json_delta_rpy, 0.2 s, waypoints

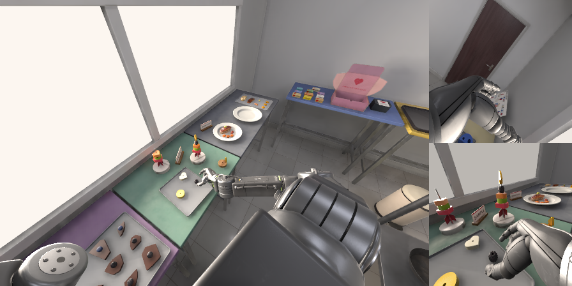R 466 -281 64, 53 47 -71, 66 -75 0, 33, tips 13 8 104, 13 70 105, 5 36 62, -8 33 55, -18 33 50. L 360 505 537, 68 70 -22, 72 -69 5, 81, tips 13 10 103, 18 -89 104, 3 -90 105, -11 -90 102, -24 -88 86. Base. Head -42 43. Camera 114 -57 691, 54 -49 -68, -68 -74 0

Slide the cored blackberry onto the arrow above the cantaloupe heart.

{"right": {"position": {"x": -0.2, "y": 0.3, "z": -0.5}, "rotation": {"roll": 0.0, "pitch": 0.1, "yaw": 0.2}, "thumb": {"thumb_x": 0.0, "thumb_y": 0.1, "thumb_z": 0.0}, "index": {"index_x": 0.0, "index_y": -0.2, "index_z": 0.0}, "middle": {"middle_x": 0.0, "middle_y": -0.1, "middle_z": -0.7}, "ring": {"ring_x": 0.0, "ring_y": 0.0, "ring_z": -0.4}, "little": {"little_x": -0.4, "little_y": 0.1, "little_z": -1.6}}, "left": {"position": {"x": 0.3, "y": 0.9, "z": -0.5}}, "base": {"forward": -0.1, "left": 0.3, "turn_left": 0.0}}
